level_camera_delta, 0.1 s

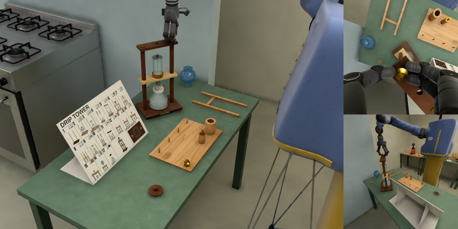R 3 744 1732, 1 100 0, -24 0 -97, 22, tips 0 -23 159, 15 19 160, -15 23 160. Base. Camera 1136, 0 57 82, 100 0 0

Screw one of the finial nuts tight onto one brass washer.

R500500500500500500515t500493501i500509500m500506500 B500500500
